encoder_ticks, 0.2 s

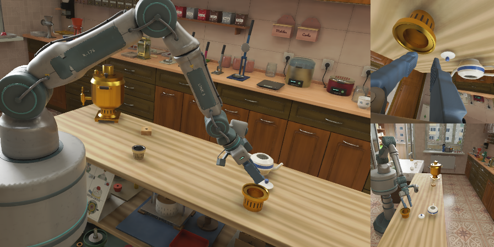R joints 55 51 100 10 -13 -7, 435 -599 102, 35 -57 -75, 86 52 0, 33. Torso joints 246. Base. Camera -547 -708 660, 86 34 -39, 40 -91 9
2675,2626,3190,2165,1898,1968,33,246,0,0,2048

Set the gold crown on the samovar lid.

2673,2625,3192,2171,1896,1964,33,246,0,0,2048
